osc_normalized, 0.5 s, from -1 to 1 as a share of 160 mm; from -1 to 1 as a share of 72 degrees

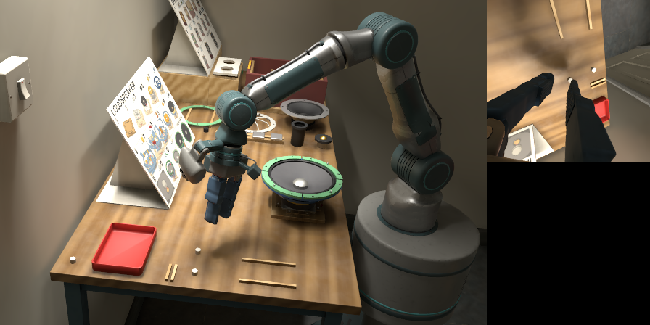R 414 478 93, 3 25 -97, 20 95 25, 27. Base. Camera -15 1319 762, 35 -80 -49, -90 -44 8

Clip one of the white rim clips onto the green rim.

[0.125, 0.175, -0.271, 0.024, -0.014, -0.036, 0.40, 0.000, 0.000, 0.000]
